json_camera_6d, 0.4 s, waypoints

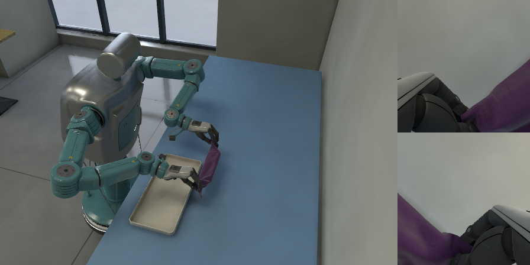R 0 207 1212, 61 70 36, 73 -33 -60, 0, tips 14 37 125, 24 49 125, 4 48 125. L 73 45 1397, 62 70 36, -73 34 59, 0, tips 14 -36 125, 20 -50 125, 4 -42 123. Base. Camera 1060, 0 -76 -66
{"right": {"position": [0.000, 0.207, 1.212], "rotation": [0.299, -0.631, 0.716, 0.730, -0.331, -0.597], "gripper": 0.000, "thumb": [0.014, 0.037, 0.125], "index": [0.024, 0.049, 0.125], "middle": [0.004, 0.048, 0.125]}, "left": {"position": [0.073, 0.045, 1.397], "rotation": [-0.292, 0.633, -0.717, -0.731, 0.336, 0.594], "gripper": 0.000, "thumb": [0.014, -0.036, 0.125], "index": [0.020, -0.050, 0.125], "middle": [0.004, -0.042, 0.123]}, "base": [0.000, 0.000, 0.000]}

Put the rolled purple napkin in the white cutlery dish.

{"right": {"position": [-0.022, 0.294, 1.161], "rotation": [0.298, -0.635, 0.713, 0.722, -0.339, -0.603], "gripper": 0.000, "thumb": [0.017, 0.061, 0.116], "index": [0.020, 0.035, 0.119], "middle": [0.005, 0.042, 0.122]}, "left": {"position": [0.052, 0.131, 1.347], "rotation": [-0.300, 0.629, -0.718, -0.720, 0.344, 0.603], "gripper": 0.000, "thumb": [0.017, -0.059, 0.116], "index": [0.019, -0.034, 0.118], "middle": [0.005, -0.040, 0.121]}, "base": [0.000, 0.000, 0.000]}
